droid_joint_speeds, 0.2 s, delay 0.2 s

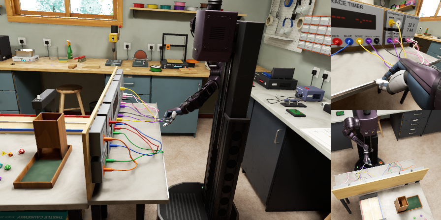R joints -34 13 -40 100 -74 -47 135, 231 -35 40, 45 39 -80, 73 -68 8, 2, tips 13 29 105, 14 49 106, 6 38 53, -8 35 48, -18 34 43. Torso joints 830. Base. Camera 351 1173 611, -8 -92 -38, -100 7 6

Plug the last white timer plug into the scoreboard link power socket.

[-0.19, 0.09, 0.33, 0.26, 0.41, -0.16, 0.18, 1.00, 0.000, 0.000, 0.000, 0.000, 0.005, 0.002, 0.000, 0.000, 0.000, 0.000, 0.000, 0.000, 0.000, 0.000, 0.000, 0.000, 0.000, 0.000, 0.00]
